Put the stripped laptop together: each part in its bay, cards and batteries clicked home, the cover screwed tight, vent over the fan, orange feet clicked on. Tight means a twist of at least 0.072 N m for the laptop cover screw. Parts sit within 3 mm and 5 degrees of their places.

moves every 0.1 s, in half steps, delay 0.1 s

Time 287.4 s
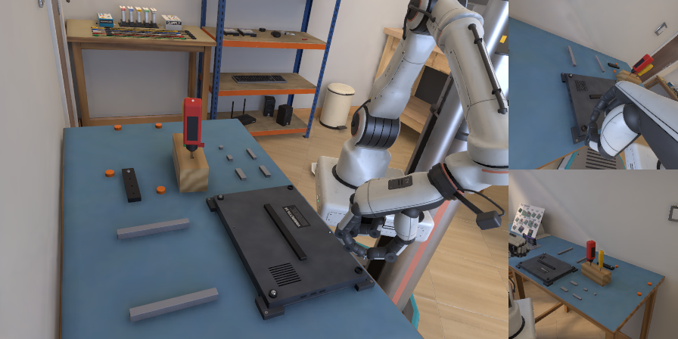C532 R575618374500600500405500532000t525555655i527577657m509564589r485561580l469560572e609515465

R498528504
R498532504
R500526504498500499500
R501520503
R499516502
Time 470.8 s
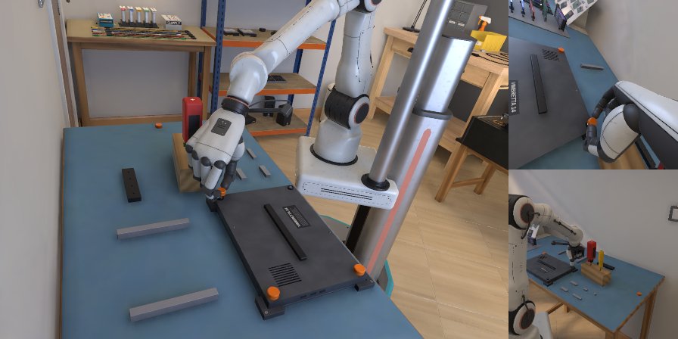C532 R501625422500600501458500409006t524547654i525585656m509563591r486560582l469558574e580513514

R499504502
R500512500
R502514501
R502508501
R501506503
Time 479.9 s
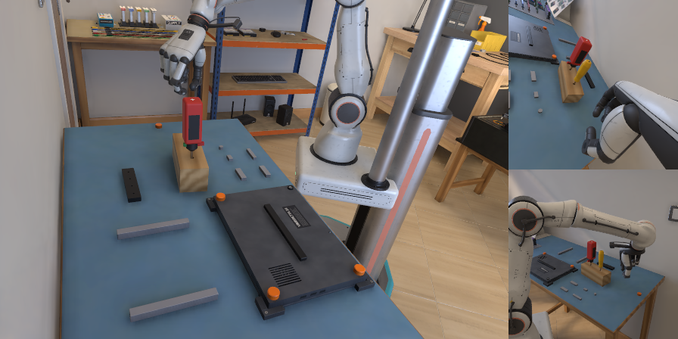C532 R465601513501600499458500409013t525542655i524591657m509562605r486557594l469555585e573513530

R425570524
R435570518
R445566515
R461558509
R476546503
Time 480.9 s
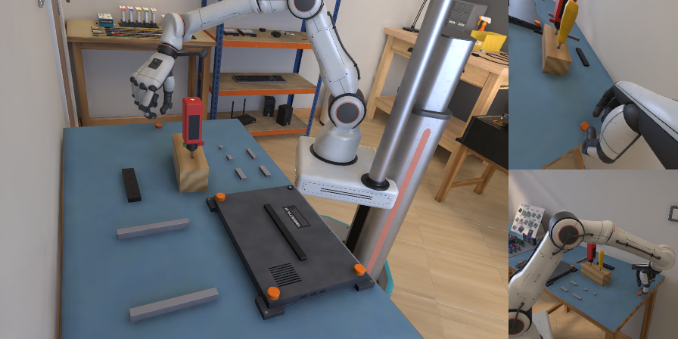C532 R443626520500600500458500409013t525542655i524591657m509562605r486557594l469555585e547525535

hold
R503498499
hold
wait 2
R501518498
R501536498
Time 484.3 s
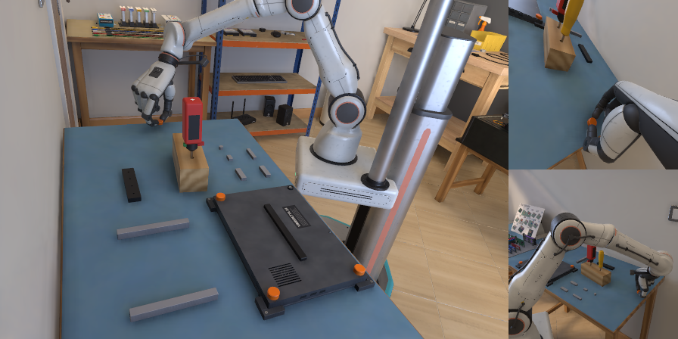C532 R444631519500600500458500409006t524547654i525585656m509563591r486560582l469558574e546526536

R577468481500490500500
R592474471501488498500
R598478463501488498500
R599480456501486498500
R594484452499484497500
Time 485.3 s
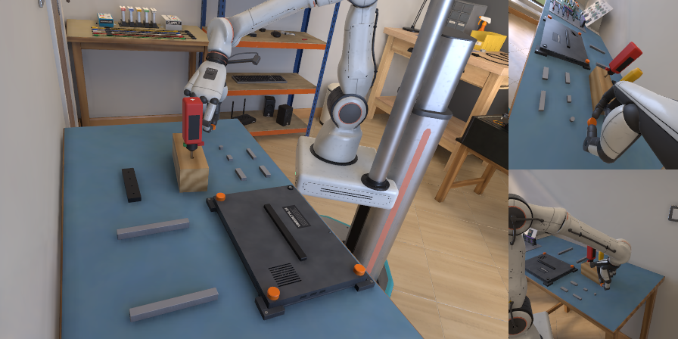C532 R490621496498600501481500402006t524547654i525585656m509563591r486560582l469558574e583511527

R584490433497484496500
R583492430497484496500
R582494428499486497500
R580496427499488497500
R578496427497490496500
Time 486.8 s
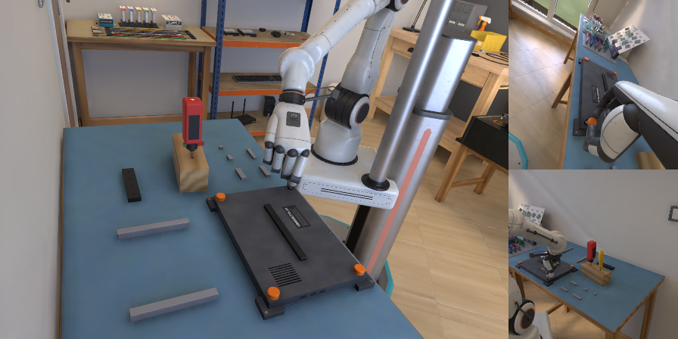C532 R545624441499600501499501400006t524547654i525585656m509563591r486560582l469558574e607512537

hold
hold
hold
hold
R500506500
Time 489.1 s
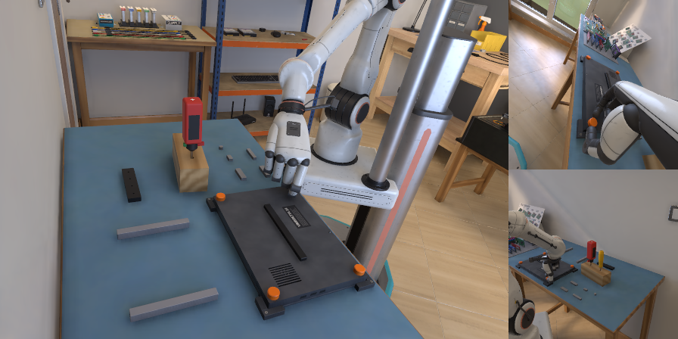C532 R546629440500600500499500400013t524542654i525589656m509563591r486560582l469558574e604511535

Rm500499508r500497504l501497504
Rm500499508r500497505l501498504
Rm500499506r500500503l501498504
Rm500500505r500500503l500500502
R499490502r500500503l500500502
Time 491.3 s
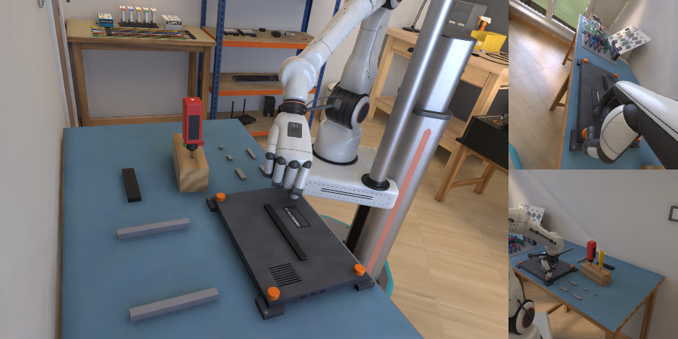C532 R545627434499600500499500400012t524543653i525591656m509562605r486557594l470556585e601511533

R504534502t500499503
R504536502t500499504
R504536502
R504536500
R504532500t500499507
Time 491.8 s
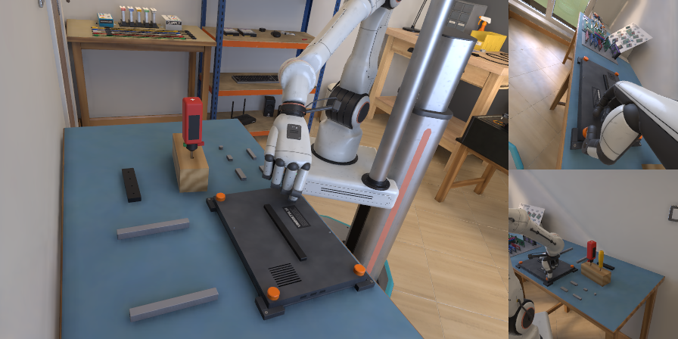C532 R545628435499600501498501400012t525543650i525591656m509562605r486557594l470556585e600510532

R504522500t500499508
R504508500t500499509
R503494499t499498509
R503486499t499497508
R502488501
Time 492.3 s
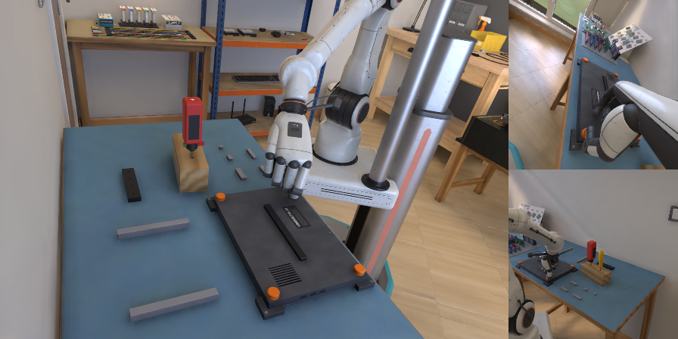C532 R545626434500600501499501400012t524543657i525591656m509562605r486557594l470556585e601511533

Rt500497502
hold
R501500503t500498498
hold
Rt500500496
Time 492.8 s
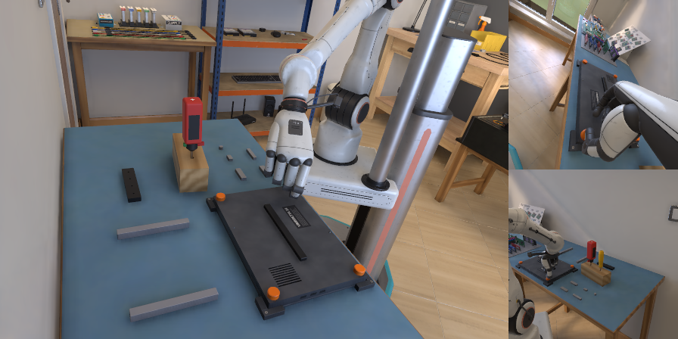C532 R545625434500600500499500400014t524540659i525591656m509562605r486557594l470556585e602511534

Rt500502496
R498500504
hold
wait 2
R502482501t500494500i499506500
R505462503t499489502i498512502
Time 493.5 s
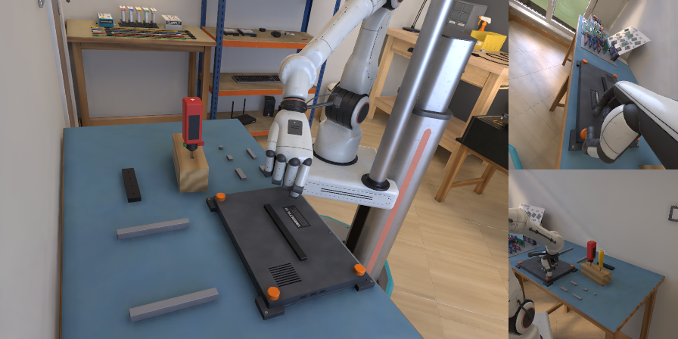C532 R545625434500600500499500400013t524542655i525591656m509562605r486557594l470556585e602511534

R515446506t497485511i497514510
R525442508t497489510i497511510
R536444509
R544448511501500498500t499499501
R545452512
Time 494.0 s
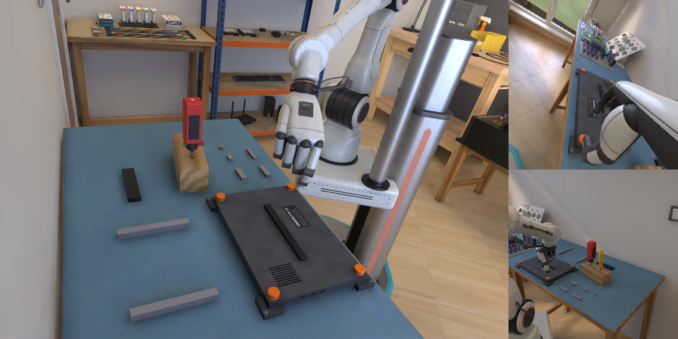C532 R550612436499600499498499400037t521526665i521607666m509562605r486557594l470556585e609513543

R539460511t500500501
R532468508
R524476506
R512486504t500499500
hold
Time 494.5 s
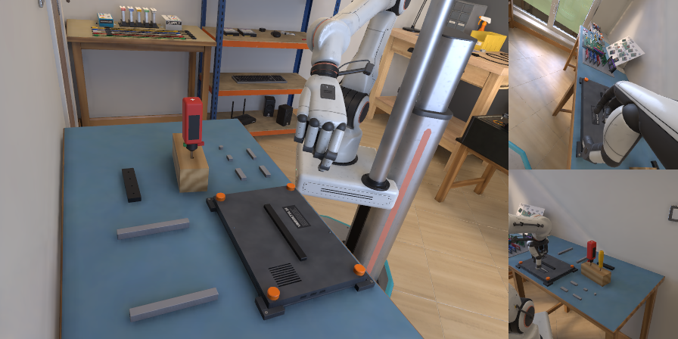C532 R560602438499600500498500400037t521526666i521607667m509562605r486557594l470556585e615516553

hold
hold
hold
hold
hold
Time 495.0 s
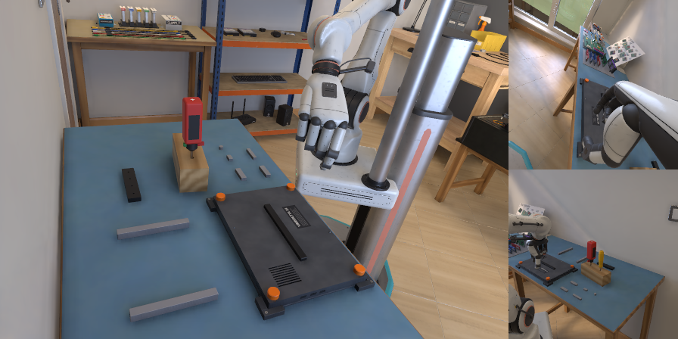C532 R560602438500600500498500400038t521526666i521607667m509562605r486557594l470556585e615517553

hold
hold
hold
hold
hold
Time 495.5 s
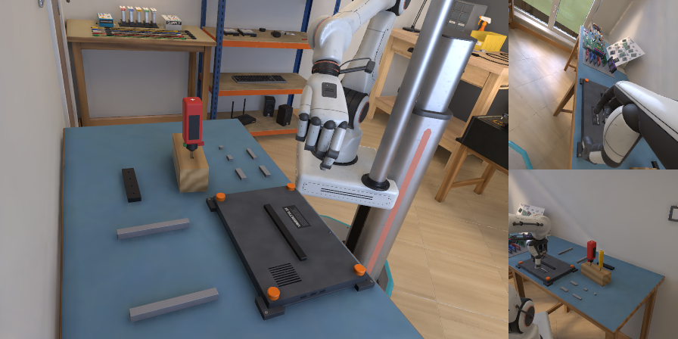C532 R560602438500600500498500400038t521526666i521607667m509562605r486557594l470556585e615517553

done
